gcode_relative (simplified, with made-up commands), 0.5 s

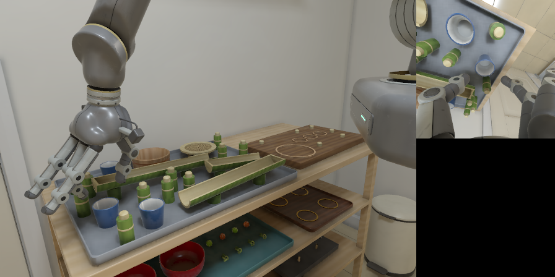R 640 83 106, 21 -2 -98, 28 96 4, 69, tips 0 -47 176, 30 123 158, 0 45 178, -30 123 159. Base. Camera 240 514 355, 33 -90 -29, -94 -33 -4

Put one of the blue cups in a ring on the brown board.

G91 G1 X0.1 Y0.1 Z-45.1 A0.0 B0.0 C0.0 S69.2
M100 (ring) 0.0 0.9 -1.0
